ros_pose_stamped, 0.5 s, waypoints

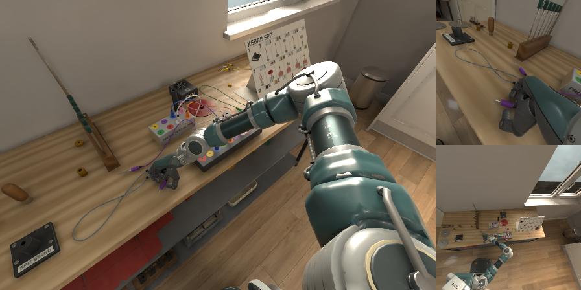R 505 -55 0, -25 34 -91, 82 57 -1, 15, tips 17 26 106, 17 68 108, 6 44 74, -10 40 66, -21 39 60. Base. Camera 121 -43 600, 56 -33 -76, -51 -86 0
pose: {position: {x: 0.5048, y: -0.0545, z: -0.0002}, orientation: {x: -0.451, y: -0.866, z: -0.097, w: 0.193}}
gripper: {position: 0.0151}
thumb: {thumb_x: 0.0174, thumb_y: 0.0258, thumb_z: 0.1065}
index: {index_x: 0.0172, index_y: 0.0683, index_z: 0.1076}
middle: {middle_x: 0.0061, middle_y: 0.0435, middle_z: 0.0740}
ring: {ring_x: -0.0099, ring_y: 0.0401, ring_z: 0.0663}
little: {little_x: -0.0215, little_y: 0.0390, little_z: 0.0597}
base: {forward: 0.0000, left: 0.0000, turn_left: 0.000}

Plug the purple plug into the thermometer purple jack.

pose: {position: {x: 0.5045, y: -0.0548, z: -0.0036}, orientation: {x: -0.452, y: -0.866, z: -0.097, w: 0.193}}
gripper: {position: 0.0147}
thumb: {thumb_x: 0.0174, thumb_y: 0.0259, thumb_z: 0.1065}
index: {index_x: 0.0178, index_y: 0.0679, index_z: 0.1076}
middle: {middle_x: 0.0061, middle_y: 0.0433, middle_z: 0.0746}
little: {little_x: -0.0207, little_y: 0.0394, little_z: 0.0592}
